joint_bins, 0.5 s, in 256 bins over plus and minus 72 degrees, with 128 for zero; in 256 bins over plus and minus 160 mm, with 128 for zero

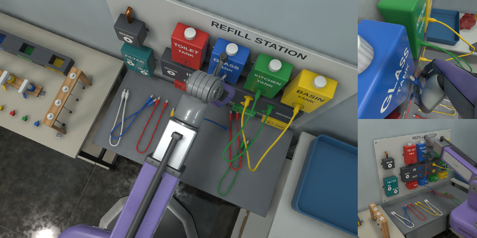R joints 13 107 84 -11 -84 106, 680 -163 1132, 58 30 -76, -21 -84 -50, 0, tips 18 37 104, 19 60 105, 7 33 70, -8 29 64, -17 31 56. Torso joints 667. Base. Camera 308 -129 2017, 25 6 -97, 23 -97 -1

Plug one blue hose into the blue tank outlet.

126 127 141 124 127 135 1 128 136 120 130 120 119 128 128 128 128 128 128 128 128 128 128 128 128 128
